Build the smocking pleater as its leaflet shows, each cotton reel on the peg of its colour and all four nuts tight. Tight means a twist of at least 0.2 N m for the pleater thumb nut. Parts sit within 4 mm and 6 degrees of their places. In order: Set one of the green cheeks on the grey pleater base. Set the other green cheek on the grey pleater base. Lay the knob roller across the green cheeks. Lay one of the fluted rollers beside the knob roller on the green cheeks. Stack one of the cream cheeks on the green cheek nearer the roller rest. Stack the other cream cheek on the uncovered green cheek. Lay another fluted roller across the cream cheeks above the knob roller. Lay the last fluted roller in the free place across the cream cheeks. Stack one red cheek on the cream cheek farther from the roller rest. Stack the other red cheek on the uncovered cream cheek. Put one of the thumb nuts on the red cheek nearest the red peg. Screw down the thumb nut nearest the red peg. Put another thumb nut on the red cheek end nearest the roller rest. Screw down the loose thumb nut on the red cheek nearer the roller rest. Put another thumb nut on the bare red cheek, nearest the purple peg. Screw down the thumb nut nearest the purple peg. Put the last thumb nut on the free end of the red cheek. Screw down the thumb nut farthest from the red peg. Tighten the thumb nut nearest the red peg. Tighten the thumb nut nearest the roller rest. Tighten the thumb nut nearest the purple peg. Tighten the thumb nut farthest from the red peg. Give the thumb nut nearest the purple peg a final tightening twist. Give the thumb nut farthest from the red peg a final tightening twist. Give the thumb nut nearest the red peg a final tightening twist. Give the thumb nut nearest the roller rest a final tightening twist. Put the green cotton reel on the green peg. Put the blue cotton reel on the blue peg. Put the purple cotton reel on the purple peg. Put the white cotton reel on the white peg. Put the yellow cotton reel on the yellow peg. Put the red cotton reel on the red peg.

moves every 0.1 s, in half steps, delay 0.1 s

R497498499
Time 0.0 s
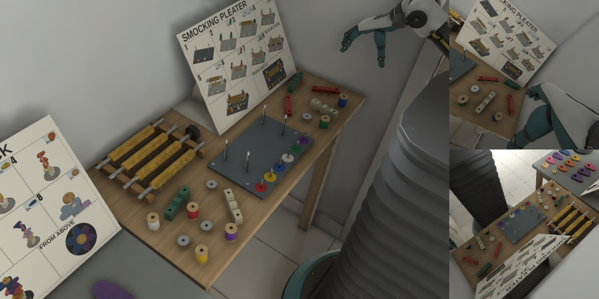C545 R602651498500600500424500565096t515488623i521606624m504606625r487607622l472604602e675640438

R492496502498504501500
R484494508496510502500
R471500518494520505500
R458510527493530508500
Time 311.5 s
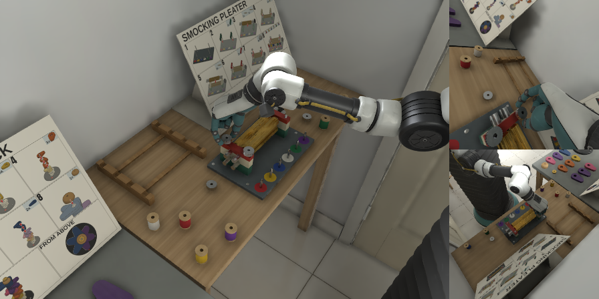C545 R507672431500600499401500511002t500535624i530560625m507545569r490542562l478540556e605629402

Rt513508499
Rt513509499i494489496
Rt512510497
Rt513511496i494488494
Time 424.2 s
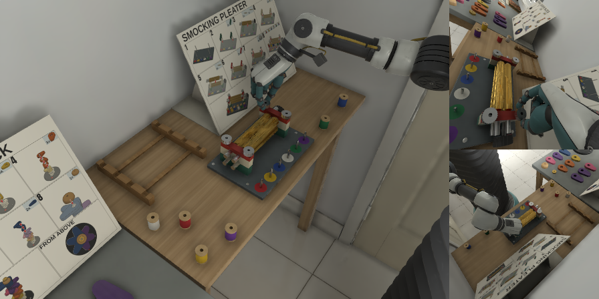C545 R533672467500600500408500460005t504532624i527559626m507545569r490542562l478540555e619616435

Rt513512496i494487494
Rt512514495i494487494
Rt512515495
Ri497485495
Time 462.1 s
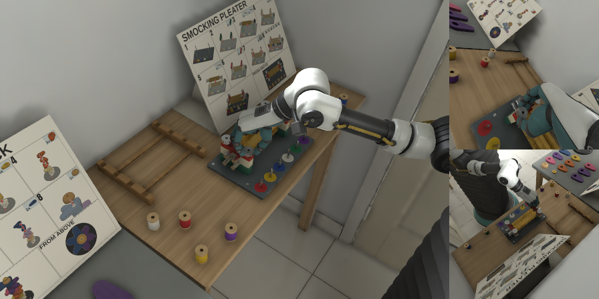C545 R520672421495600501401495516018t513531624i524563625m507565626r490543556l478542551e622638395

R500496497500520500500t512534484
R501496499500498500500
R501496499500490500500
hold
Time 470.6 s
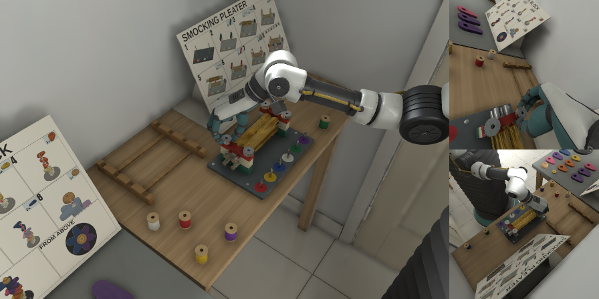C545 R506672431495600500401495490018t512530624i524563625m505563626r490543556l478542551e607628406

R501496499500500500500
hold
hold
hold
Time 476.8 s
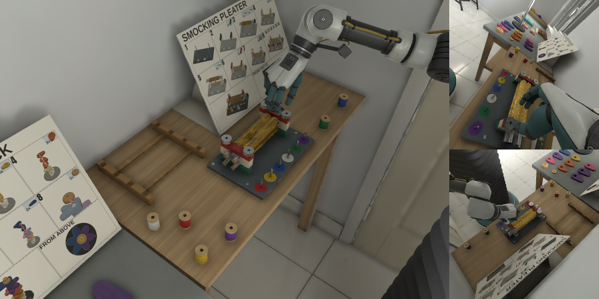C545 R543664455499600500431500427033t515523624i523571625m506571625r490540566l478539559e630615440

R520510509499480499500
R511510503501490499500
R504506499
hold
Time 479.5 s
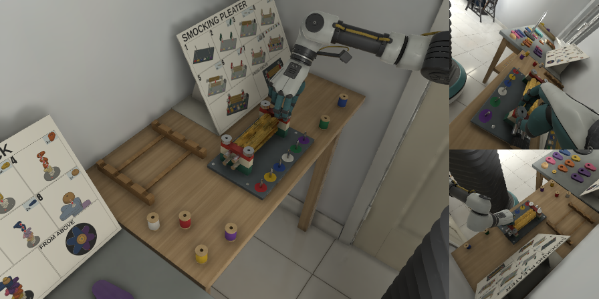C545 R547672458497600496441495419018t515531623i524565625m506563624r490540563l479540558e626615439

Rr500500497l501500498
Rt503521492i498488496m500492497r500500497l500500498
Rt502517494i498491497m501495498r500500497l500500498
Rt502517495m501496499l500500498
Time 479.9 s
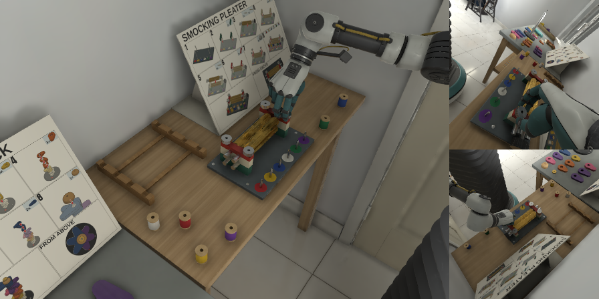C545 R546672458497600496441495419018t515531624i525565625m505562624r490540560l479540555e626615439

R503496497500502500500t502514496i498492498m501497499r500501497l500501498
R503496497500512500500t502516495m500495498l500501498
R503496497500524500500t502514496i498493498m500496499l500501498
R504496496500530500500r499501499
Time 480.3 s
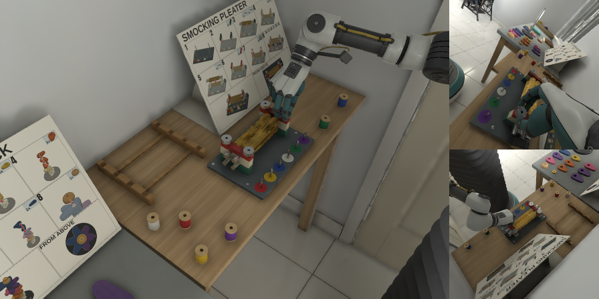C545 R546672458497600496437495422019t515530624i524565625m506563624r490541557l478541552e627615439

R504496496500532500500i499492498l500501499
R503496494500534500500t503516496m500495498r500502499
R501496496500534500500t504518494i499491497m500493497
R503496494500532500500t505520494i498490497
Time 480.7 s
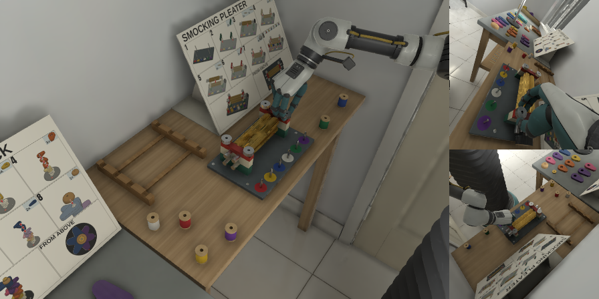C545 R547672458496600497421495438019t513530624i524564625m506563625r490542556l478542551e636615441

R503496494501532501500t506520493
R503496494501526501500
R501496496500518500500
R501496496500512500500t507519494
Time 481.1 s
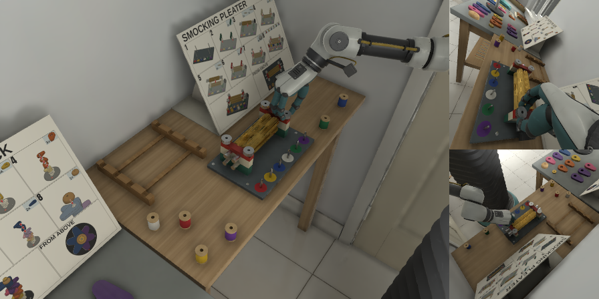C545 R547672458495600498411495455018t513531624i524565625m506563625r490543556l478542551e643615442

R500496494500510500500
R501496493500510500500
R501496493500512500500
R500496494500520500500
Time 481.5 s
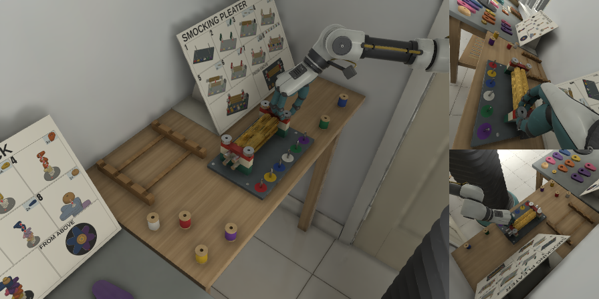C545 R547672458495600498408495461019t514530624i524565625m506563625r490543556l478542551e645616442

R500496494500526500500
R500496494500524500500
R500496494499518501500
R500496494499512501500
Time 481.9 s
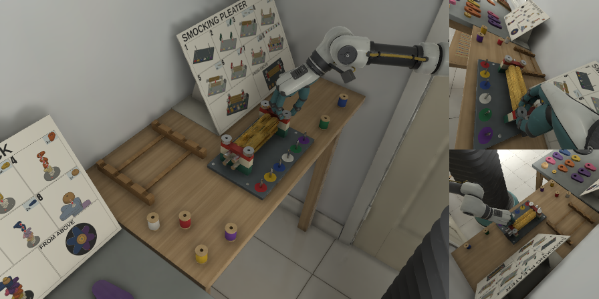C545 R547672458495600499403495476019t514530624i524565625m506563625r490543556l478542551e648617441

R500496494500510500500
R500496494500510500500
R500496494500512500500t507518494
R500496494500520500500
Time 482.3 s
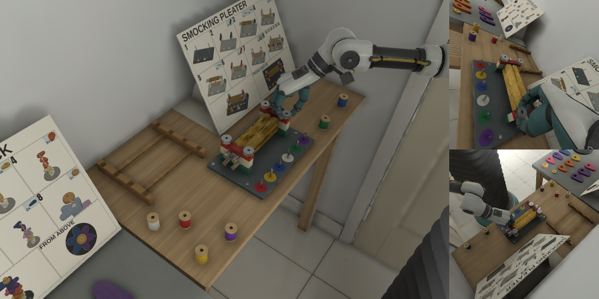C545 R547672458494600499402494483019t514530624i524565625m506563625r490543556l478542551e649617441

R499496493500528500500
R499496493500532500500
R499496493500532500500
R499496493500526500500t507519494
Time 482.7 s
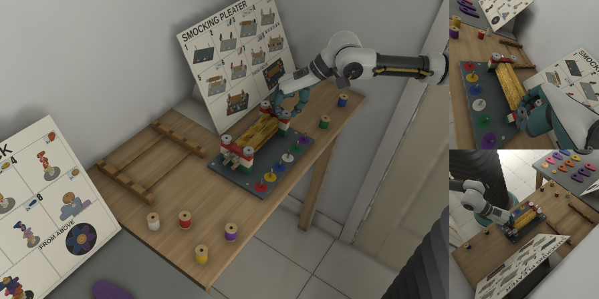C545 R547672458495600500400495501019t514530624i524565625m506563625r490543556l478542551e651620438

R497496494500518500500
R497496494500512500500
R497496494500512500500
R499496496500512500500
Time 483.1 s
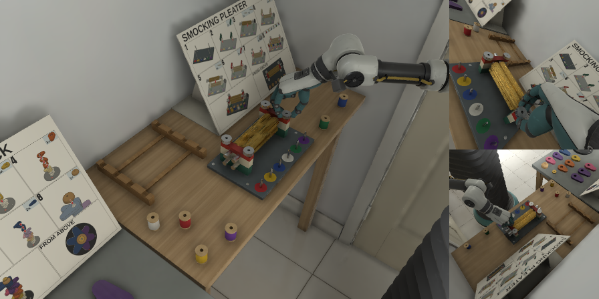C545 R547672458495600501401495513019t514530624i524565625m506563625r490543556l478542551e651622435

R497496494500512500500
R497496494500510500500
R497496494501510501500
R497496494501512501500
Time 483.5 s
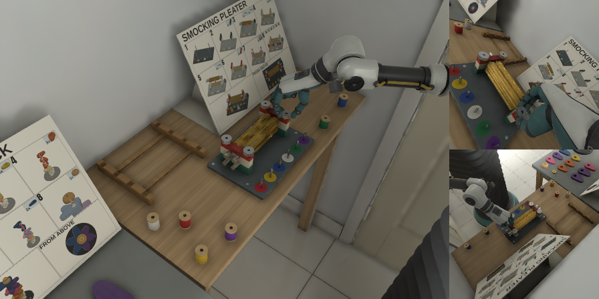C545 R547672458495600501402495521019t514530624i524565625m506563625r490543556l478542551e651624434

R497496494500512500500
R497496494500512500500t508519494
R497496494500512500500
R497496494500518500500
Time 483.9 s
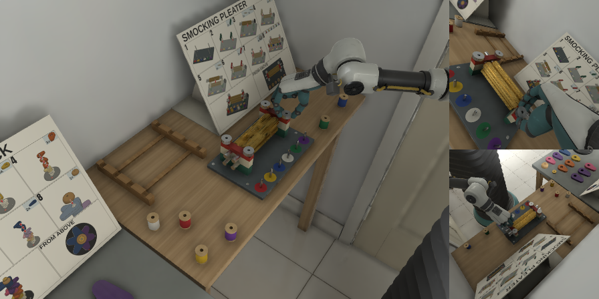C545 R547672457495600502404495528019t514530624i524565625m506563625r490543556l478542551e651626432

R496496496500526500500
R496496496500524500500
R496496496500518500500
R496496496500512500500
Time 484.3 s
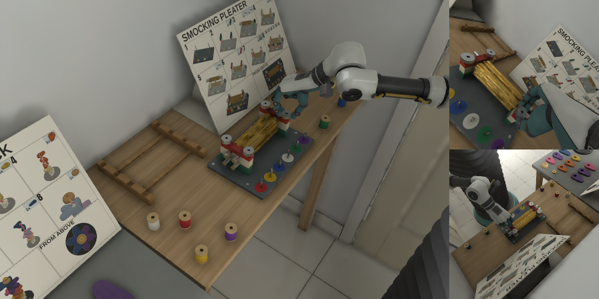C545 R547672457495600502409495542019t514530624i524565625m506563625r490543556l478542551e650628428

R496496496500512500500
R496496496500512500500
R496496496500512500500t509519494
R496496496500520500500
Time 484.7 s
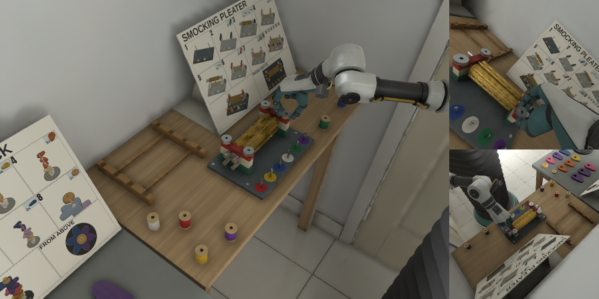C545 R547672457496600502413495549019t514530624i524565625m506563625r490543556l478542551e649630426

R496496496500526500500
R496496496501524501500
R499498499500490500500
hold
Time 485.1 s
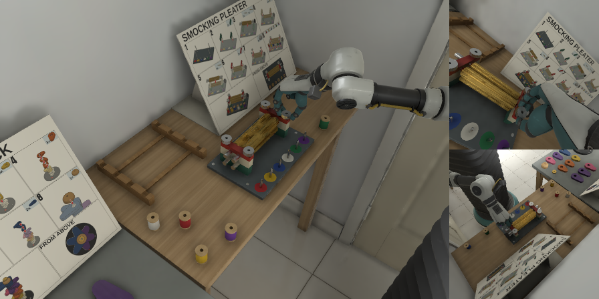C545 R547672457496600503420495560019t515530624i524564625m506563625r490543556l478542551e647632422

hold
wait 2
Rt508528489i497484495m499490496
Rt508534485i497481493m499487494
R497496497500506500500t508536484i497480492m499486494
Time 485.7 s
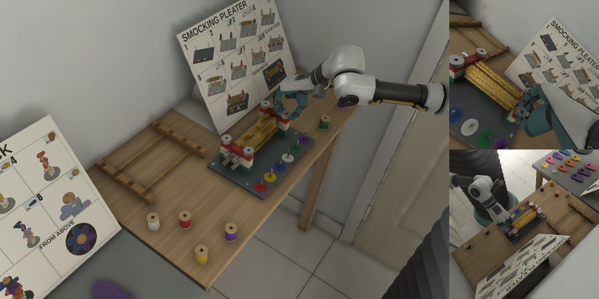C545 R547672458496600502415495553018t516530624i523565625m506562624r490543556l478542551e648631425

R497496497500516500500i497479492
R497496497500524500500
R497496497501528499500
R497498497501526499500
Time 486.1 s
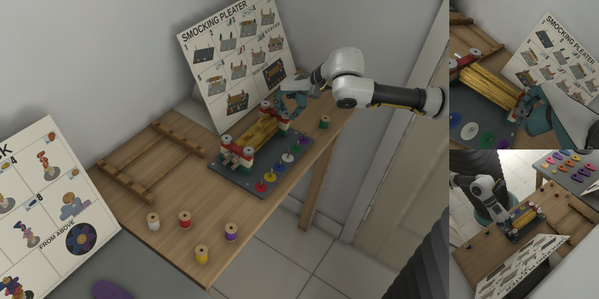C545 R547672457496600503421495562017t515531624i523565625m505561624r490543556l478542551e647632422

R497498497500520500500
R497496497501514501500
R499496499500510500500
R496498499501510499500
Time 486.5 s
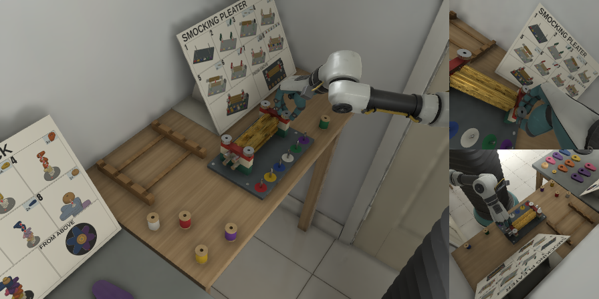C545 R547672457496600503429495571017t514531624i523565625m505561624r490543556l478542551e644634419

R496498499500510500500
R497496497501510501500
R497496500500510500500
R496496499501510499500
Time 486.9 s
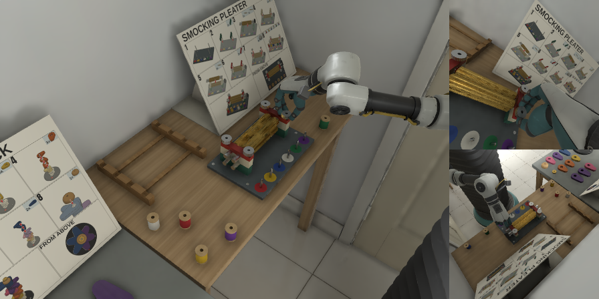C545 R547672457496600504434495575017t514531624i523565625m505561624r490543556l478542551e643635417

R496496499501510499500i498480492m501489495
R496498499500512500500
R499498499500500500500
hold
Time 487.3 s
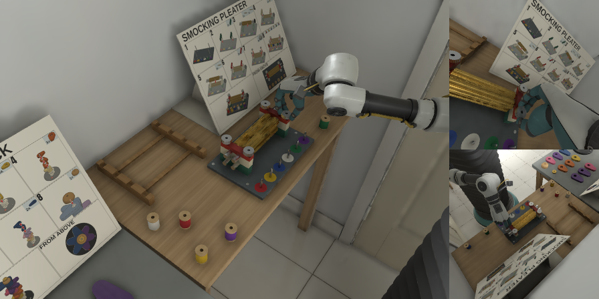C545 R547672457497600504438495579017t514531624i524564625m506561624r490543556l478542551e641636415

hold
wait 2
R497498497500502500500t511534484
R497498497500508500500
R497496497500516500500
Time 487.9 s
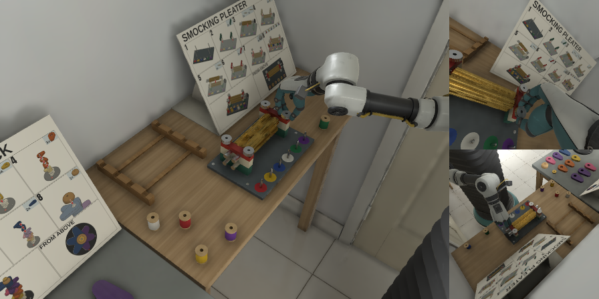C545 R547672457497600504437495577017t514531624i524564625m506561624r490543556l478542551e642635416

R497496497501520499500
R497496497501520499500
R497496497500514500500
hold
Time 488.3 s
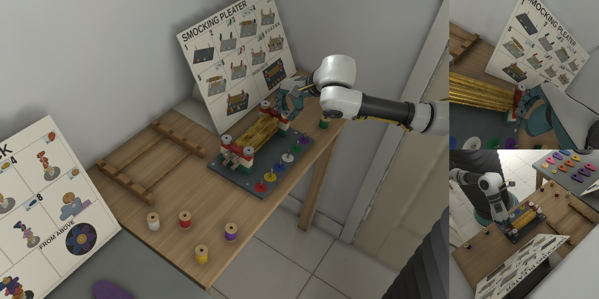C545 R547672457498600504446495584017t514531624i525564625m506562624r490543556l478542551e639636413

hold
R497498497501508501500t513533484m499488495
R496498499503514500500
R496496499501516499500
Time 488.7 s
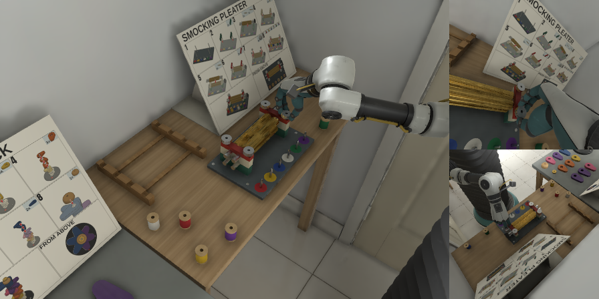C545 R548672457497600504449495586017t514531624i525564625m506562624r490543556l478542551e639637412

R496496499500516500500
R497496500500512500500t513534484i496479492
hold
hold
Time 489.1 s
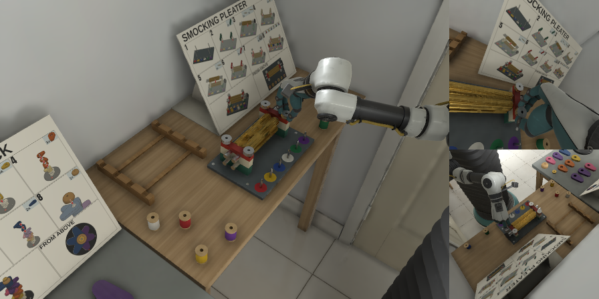C545 R547672457498600504456495590017t519531624i524564625m506562625r490543556l478542551e636637410

hold
R500498500500508500500
R500498500500514500500t505535484
R500498500501518499500
R500496500501518499500
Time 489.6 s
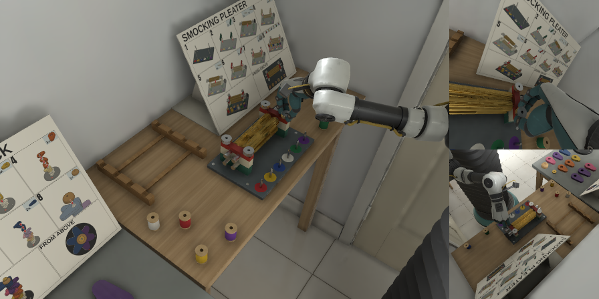C545 R547672457498600504460495592017t520531624i524563625m506562625r490543556l478542551e635637409

R500498500500514500500
hold
Rt506534484i496481492m500486494
hold
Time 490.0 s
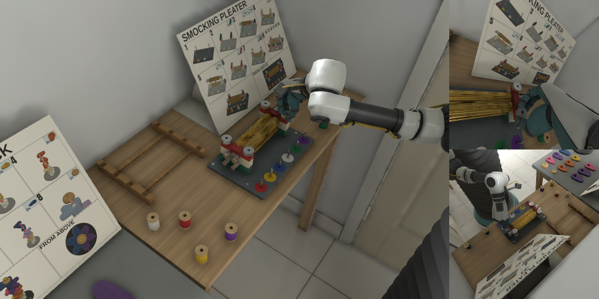C545 R547672457499600504468496595017t518531624i524563625m506563625r490543556l478542551e632637408

R501496501501502499500
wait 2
Rt503519494i499490497m500493497
Rt500501500i501500500m500499500
Rt500498500i500502500m500502500
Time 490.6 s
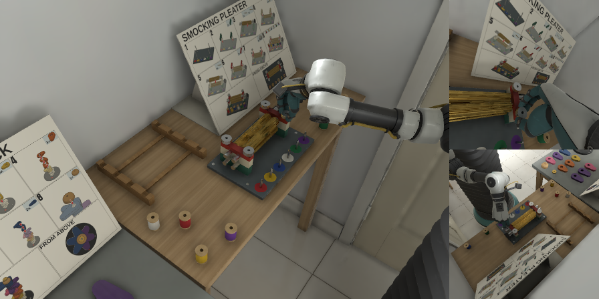C545 R547672457499600504468496595018t517530624i523563625m506563625r490543556l478542551e632637408

Rt500497500i499504500m500504500
R501498499t500493499i500508500m500508500r500499502l500499501
Rt499493499i500508500r500497503l501497503
Rt499496500i500503500r500498506l501498505
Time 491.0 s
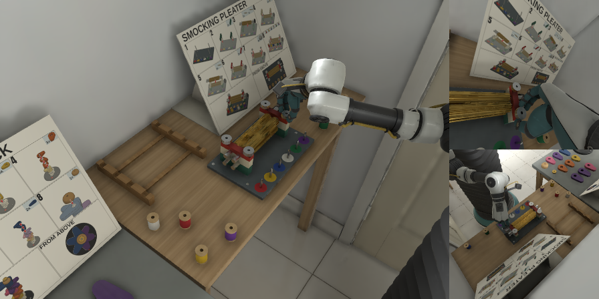C545 R547672458499600505468495595027t517525624i523568625m506567625r490542556l478541551e632637408

Rr500499504l500499503
Rt499501500r500500503l500500502
Rr500500502l500500502
Rt499501500r500500502
Rr500500502
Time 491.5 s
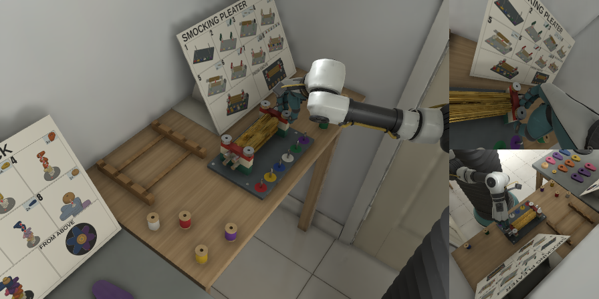C545 R547672457499600505469495595034t515522624i523571625m506571625r490540563l478539556e632637408

Rr500500502l500500502
R500494497r500500502
R501478499
R500460500500496500500l501500501
R496454501500484500500r500500501
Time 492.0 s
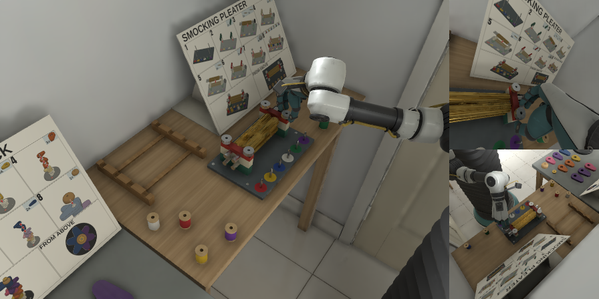C545 R547670457499600505468495595034t515522624i523571625m506571625r490540565l478539559e632637408

R491458506500470500500i500501500
R489470508500458500500t500505499i500499500m500498499r499500500
R487478510500450500500t500500501i500501500m501500500
R487488510499448499500t500504500i500499500m500498500
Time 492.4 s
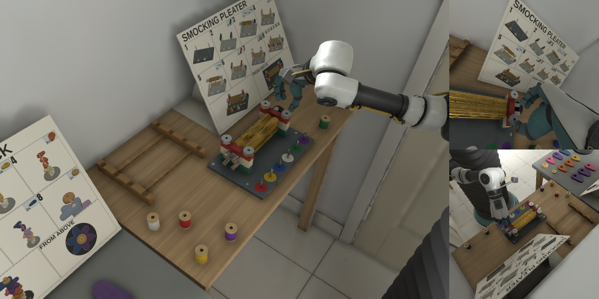C545 R545663459498600504448495586032t515524624i523571625m506571625r490540566l479539559e634635414

R486490508499448499500t500498500m500500501
R486492508497448500500t500499500
R486494508497448500500m500501500
R486496511500448500500
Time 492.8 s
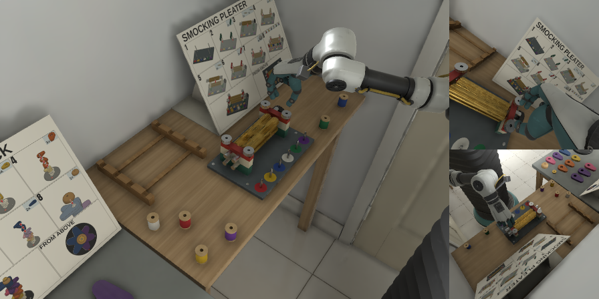C545 R542662461498600502421497562032t515523624i523570625m506570626r490540566l479539559e639630424

R484496510500448500500
R484496510499448499500
R484496510499448499500
R486498508499448499500
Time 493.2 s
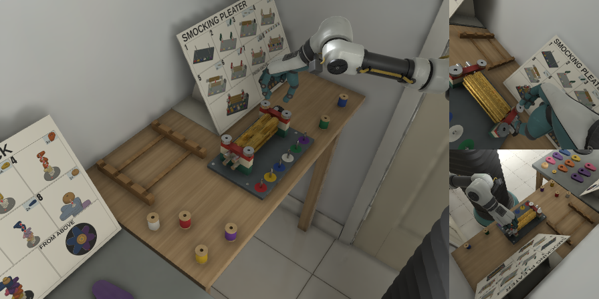C545 R539662463499600501405498530033t515523624i523570625m506571625r490540566l479539559e640624433

R486500508500448500500
R486500508500448500500
R484502510500448500500
R486502508499450499500
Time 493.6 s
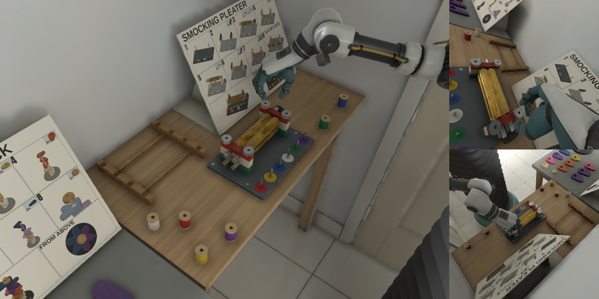C545 R536663465499600500400499495033t515523624i523570625m506571625r490540566l479539559e636619438

R487504507500452497500
R490506504500460500500
R491508503500470500500
R496508501500482500500
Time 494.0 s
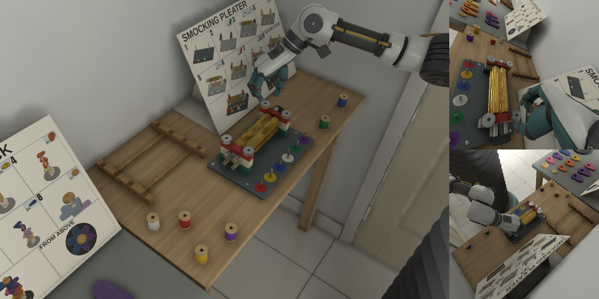C545 R533665467500600500406500465033t515523624i523570625m506571625r490540566l479539559e625616438

R500508500
R503504497
R503500497
hold
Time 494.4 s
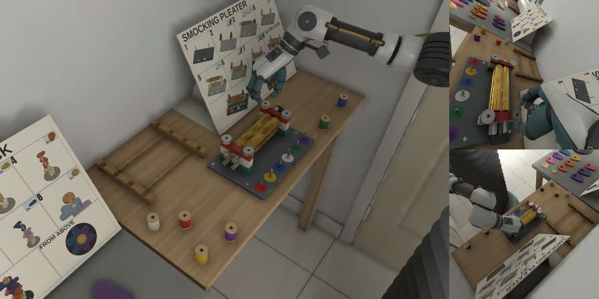C545 R533667468500600500408500460033t515523624i523570625m506571625r490540566l479539559e622615437

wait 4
R501508499500498506500
R503522500497500511500
R503526500497500508500
R503520500
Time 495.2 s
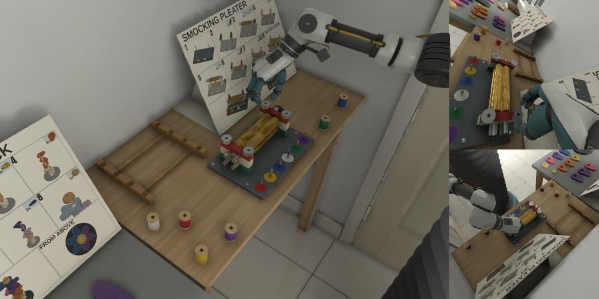C545 R533669468497600499409496460033t515523624i523570625m506571625r490540566l479539559e622615437

R500510497
hold
hold
Rt500506500i500496500m500495500
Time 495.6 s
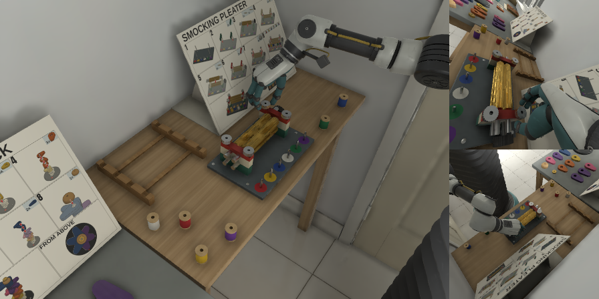C545 R533672468495600498409495460033t515523624i523570625m506571625r490540566l479539559e622616436

hold
Ri500496500m500495500
Rt500500499i500496500m500495500
Rt500499500i500496500
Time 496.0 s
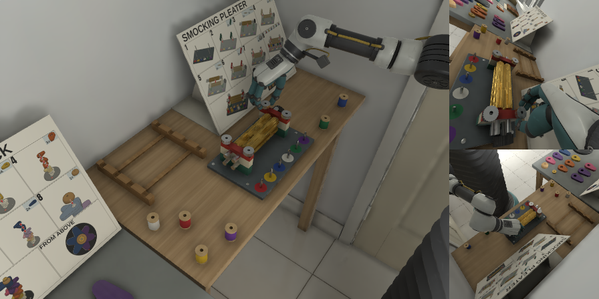C545 R533672468495600498409495460024t515527625i523566625m506566625r490540566l479539559e622616436

Rt501507499i500498500m500498499
Rt502521494i499492497m499493496r500501498l500500498
Rt504533487i498486495m499487493r500500497
Rl501500497
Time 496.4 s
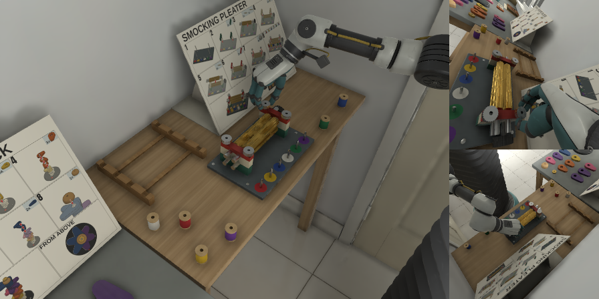C545 R533672468495600498409495460020t515529624i524565625m506563624r490540565l479539559e622616436

Rt504528489i498485495m500489496r500500497
Rt504526490r500500497l501501498
Rt503525491i498486496m500491497l501500498
Rt503522492i498488496m500492497r500500497l500500498
